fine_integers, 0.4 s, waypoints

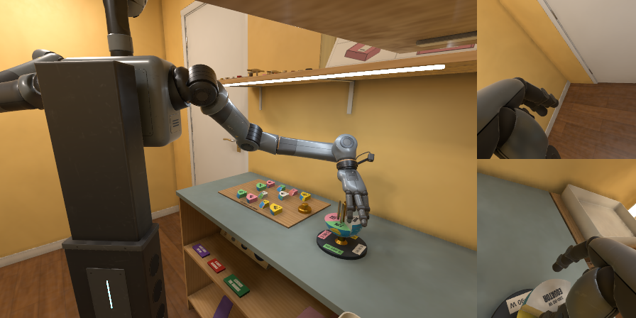R 57 -715 132, 2 -6 -100, -100 8 -2, 87, tips 17 21 123, 28 96 125, 6 153 101, -17 98 121. L 416 443 463, 0 -1 -100, -100 -1 0, 96, tips 17 13 122, 29 -106 123, 6 -107 125, -18 -107 121. Base. Camera -666 -384 495, 97 7 -25, 6 -100 -1
5734,-71527,13171,21070,-22944,827,8685,1712,2141,12336,2811,9629,12468,560,15322,10126,-1715,9775,12092,41629,44319,46310,22228,-22058,81,9600,1695,1268,12195,2906,-10599,12348,560,-10691,12459,-1799,-10702,12099,0,0,0

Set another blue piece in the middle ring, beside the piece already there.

7166,-70812,19249,22345,-21853,843,8731,1704,2131,12331,2821,9635,12465,560,15331,10116,-1743,9778,12088,41636,44355,46297,22225,-22056,84,9600,1695,1268,12195,2906,-10599,12349,560,-10691,12459,-1799,-10702,12099,-6,0,3
